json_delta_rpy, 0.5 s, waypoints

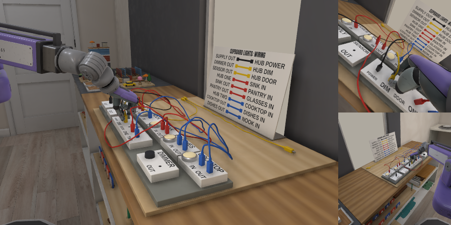R 476 -342 913, 0 17 -98, 100 0 0, 0, tips 16 40 122, 18 60 122, 7 33 70, -8 29 64, -17 30 56. Base. Camera 126 -1191 1212, 51 81 -30, 84 -54 -1

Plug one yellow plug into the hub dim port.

{"arm": {"position": {"x": -0.1, "y": -0.3, "z": -1.3}, "rotation": {"roll": -0.1, "pitch": 0.2, "yaw": 0.0}, "thumb": {"thumb_x": -0.1, "thumb_y": -0.9, "thumb_z": 0.0}, "index": {"index_x": 0.0, "index_y": 1.1, "index_z": 0.0}, "middle": {"middle_x": 0.0, "middle_y": 0.1, "middle_z": -0.5}, "ring": {"ring_x": 0.0, "ring_y": 0.6, "ring_z": 0.1}, "little": {"little_x": 0.4, "little_y": -0.1, "little_z": -0.1}}, "base": {"forward": -0.1, "left": 0.2, "turn_left": 0.0}}
